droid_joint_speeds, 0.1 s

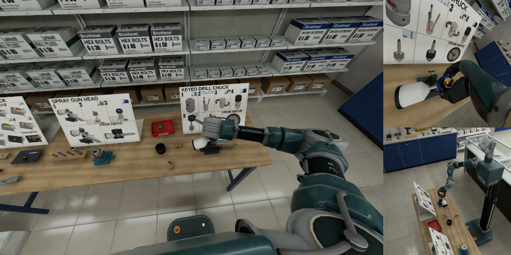R joints 57 50 -80 119 29 -99 108, 486 -185 146, 0 0 -100, 74 -67 0, 39, tips 15 20 124, 24 74 126, 6 74 125, -10 43 56, -22 42 51. Torso joints 874. Base. Head -8 52. Camera 128 -16 708, 61 -8 -79, -14 -99 0

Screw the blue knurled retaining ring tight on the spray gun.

[0.00, 0.04, -0.01, 0.01, -0.01, 0.05, -0.05, 0.57, 0.000, 0.000, 0.000, 0.001, 0.013, 0.001, -0.002, 0.013, 0.001, 0.000, 0.000, 0.000, 0.000, 0.000, 0.000, 0.000, 0.000, 0.000, 0.00, 0.00, 0.00]
